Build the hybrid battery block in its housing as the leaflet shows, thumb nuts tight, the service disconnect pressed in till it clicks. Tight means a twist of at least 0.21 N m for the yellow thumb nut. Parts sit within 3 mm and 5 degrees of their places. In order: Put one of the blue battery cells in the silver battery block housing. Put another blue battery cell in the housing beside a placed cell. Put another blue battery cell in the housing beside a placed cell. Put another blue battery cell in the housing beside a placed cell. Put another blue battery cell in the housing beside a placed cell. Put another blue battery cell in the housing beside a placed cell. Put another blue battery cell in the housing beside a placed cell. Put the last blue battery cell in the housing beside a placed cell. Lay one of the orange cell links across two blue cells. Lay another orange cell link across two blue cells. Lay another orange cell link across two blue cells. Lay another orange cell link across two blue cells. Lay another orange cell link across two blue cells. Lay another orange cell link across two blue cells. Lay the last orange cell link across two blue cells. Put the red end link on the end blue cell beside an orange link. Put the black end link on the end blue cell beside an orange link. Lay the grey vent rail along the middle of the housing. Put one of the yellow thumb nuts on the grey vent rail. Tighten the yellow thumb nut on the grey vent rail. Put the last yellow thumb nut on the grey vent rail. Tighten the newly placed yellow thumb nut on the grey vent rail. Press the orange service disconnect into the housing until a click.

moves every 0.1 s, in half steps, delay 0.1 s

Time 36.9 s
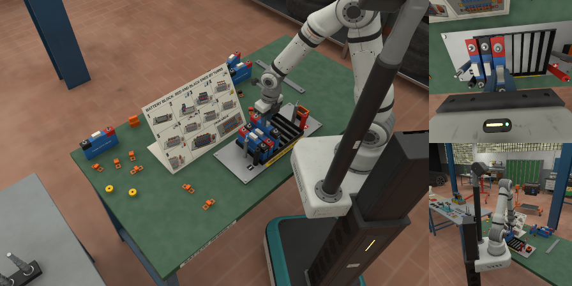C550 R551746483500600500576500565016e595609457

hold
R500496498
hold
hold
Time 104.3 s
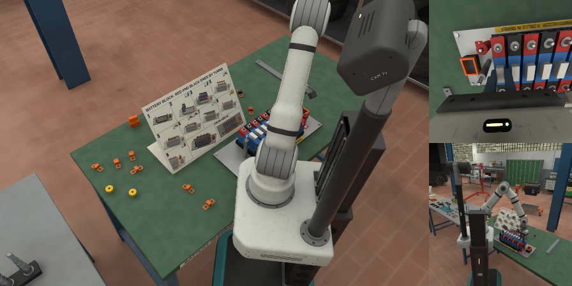C550 R583754508501600500424500435016e566619459

hold
hold
hold
hold
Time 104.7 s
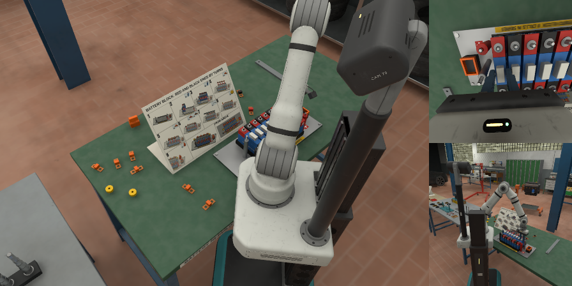C550 R583755508501600500424500435024e566619459

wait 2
R500486500
R500468500
R500440500
R496420499
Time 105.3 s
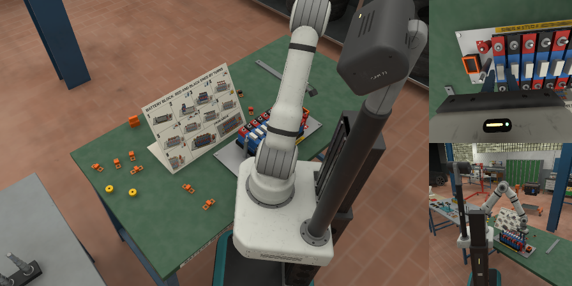C550 R583749508501600500424500435024e564616455

R482422493500492500500
R462438483500480500512
R433454471500466500500
R409460461500456500500
